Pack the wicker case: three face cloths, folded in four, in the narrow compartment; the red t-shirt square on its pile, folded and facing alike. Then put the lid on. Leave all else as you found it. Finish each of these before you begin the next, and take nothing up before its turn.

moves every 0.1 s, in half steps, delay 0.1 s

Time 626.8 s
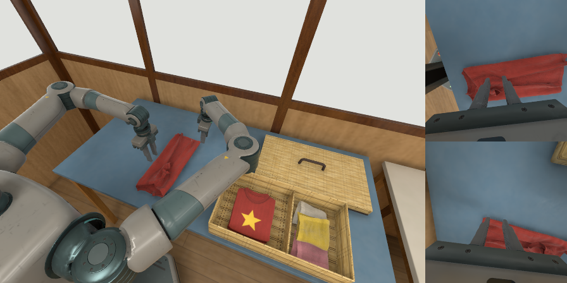C546 R488692440488598515470510405037e523617349 L424693408500600500538500593034e342615428

L507506490498500497500
L517514482495500491500
L523520477496500488500
L528526474493500485500
L529528472493500485500
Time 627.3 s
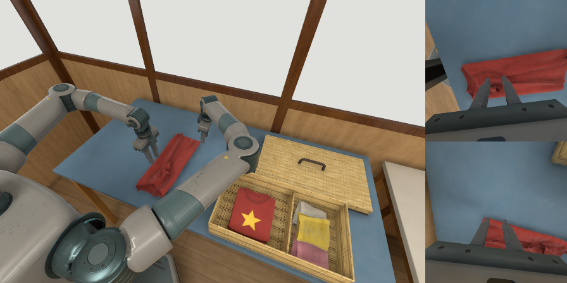C546 R488692440488598515470510405037e523617349 L427696404506600497538500593034e342619428

L529530475495500486500
L526530478497500490500
L519532483
L515534486
L510536490
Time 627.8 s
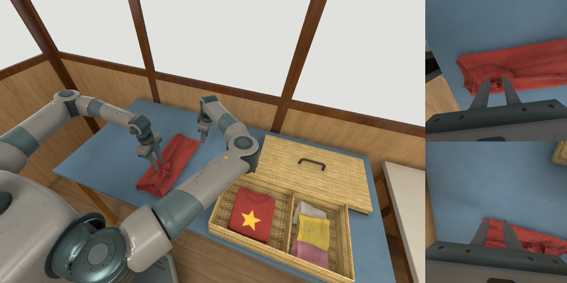C546 R488692440488598515470510405037e523617349 L433704400513599495538500593034e343626427

L508534491
L507528492
L504522495
L502512496
hold
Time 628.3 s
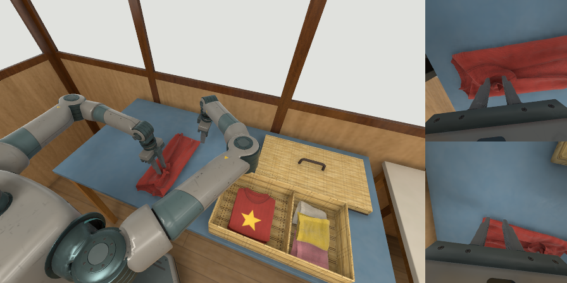C546 R488692440488598515470510405037e523617349 L434710399513599495538500593034e345630427

L499500498
hold
hold
L499498498500500500494
hold
hold
